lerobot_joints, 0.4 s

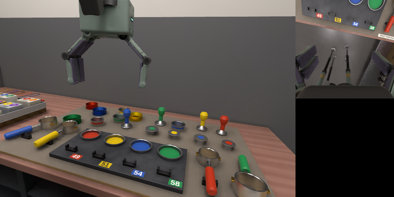R joints -49 118 55 107 51 110 106, 565 -99 272, 0 0 -100, 0 -100 0, 120. Torso joints 570. Base. Camera 260 -200 336, 96 7 -27, 9 -99 6
{"j1.pos": -48.9, "j2.pos": 118.1, "j3.pos": 55.5, "j4.pos": 107.5, "j5.pos": 50.5, "j6.pos": 109.6, "j7.pos": 105.5, "grip.pos": 100, "t1.pos": 569.8, "forward.pos": 0.0, "left.pos": 0.0, "turn_left.pos": 0.0}

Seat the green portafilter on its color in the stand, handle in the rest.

{"j1.pos": -48.8, "j2.pos": 118.1, "j3.pos": 55.6, "j4.pos": 107.4, "j5.pos": 50.5, "j6.pos": 109.6, "j7.pos": 105.6, "grip.pos": 100, "t1.pos": 569.8, "forward.pos": 110.1, "left.pos": 23.7, "turn_left.pos": -5.8}
